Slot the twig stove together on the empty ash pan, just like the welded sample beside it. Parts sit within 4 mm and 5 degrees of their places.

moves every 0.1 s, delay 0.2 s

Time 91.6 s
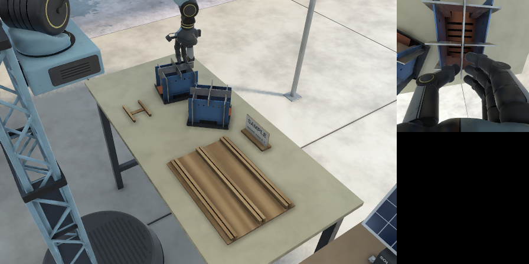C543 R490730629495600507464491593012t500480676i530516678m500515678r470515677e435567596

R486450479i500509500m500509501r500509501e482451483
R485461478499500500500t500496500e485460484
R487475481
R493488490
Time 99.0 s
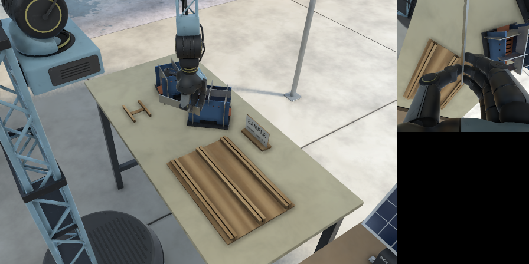C543 R498718520502599512547489588000t500488675i530509677m500508678r470508677e485539543

R504515440500516500500e530526469
R504520443500516500500
R504527446500515501500
R504533448500515501500
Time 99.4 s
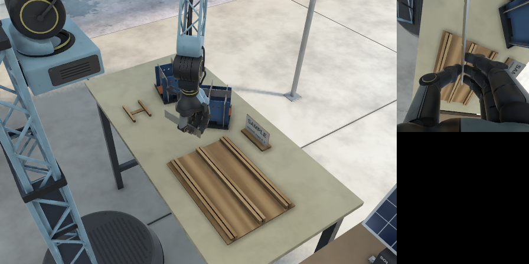C543 R500723494504599511566489575000t500488675i530509677m500508678r470508677e499548530

R503540455500513500500
R502546463500510500500e524555474
R501548475500506500500e519555483
R501547485500504500500e513554489
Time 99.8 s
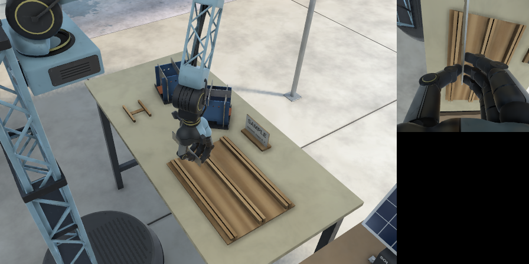C543 R502738472505599511580489559000t500488675i530509677m500508678r470508677e512565514

R500538493e508541495
R499527498
R500514500
hold
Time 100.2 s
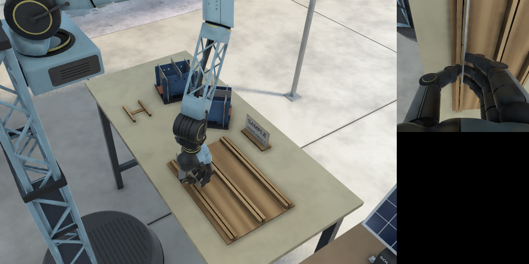C543 R502757464505599511584490553000t500488675i530509677m500508678r470508677e518586508

R500500501
hold
hold
hold
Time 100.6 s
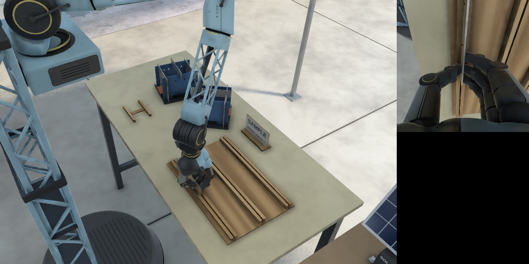C543 R503761464506599510584490553000t500488675i530509677m500508678r470508677e519590508

hold
R499499501501500500500
hold
R500500500
hold
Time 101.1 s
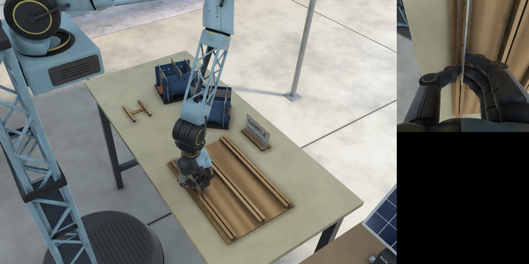C543 R502761465506599511584489553000t500488675i530509677m500508678r470508677e519590508

hold
hold
R500500499501500499500
R501500499m500484492
R501500500
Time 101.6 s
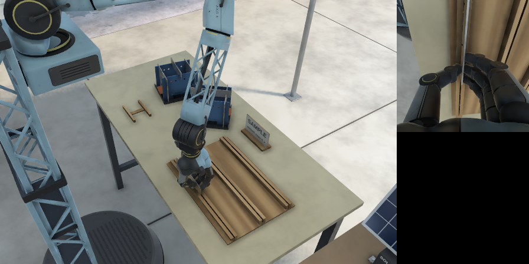C543 R502761465506599511584489553000t500488675i530509677m500508678r470508677e519590508

hold
R500501500
hold
R499501500
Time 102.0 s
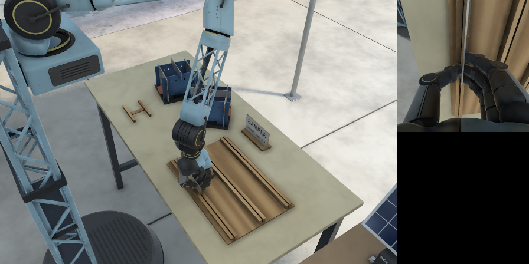C543 R503761464507599511584488553000t500488675i530509677m500508678r470508677e519591507

R499502500
R500502500
R500502500
R500502500500500499500
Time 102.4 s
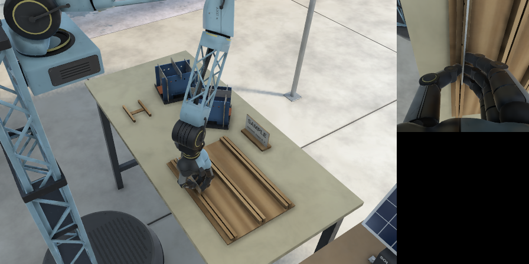C543 R503762464507599512584488553000t500488675i530509677m500508678r470508677e519592507

R500503501499500499500
R499503501498500499500
R499502501498500499500
R499503501498500499500
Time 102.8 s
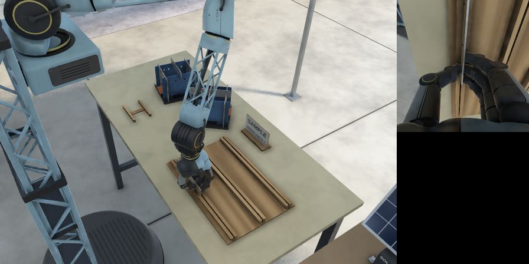C543 R503763464508599511584488553000t500488675i530509677m500508678r470508677e519593508

R499503501498500499500
R500499500501500500500
R500499499502500501500
R500500498
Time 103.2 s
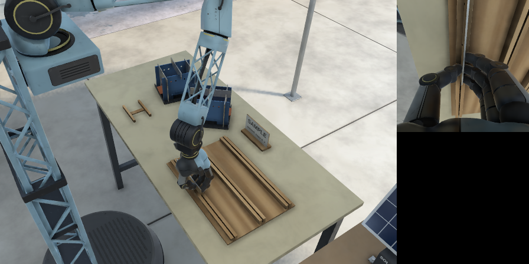C543 R503764465510599507584488554000t500488675i530509677m500508678r470508677e518595513

hold
hold
hold
Rt500516492i500493497m500488494r500492496
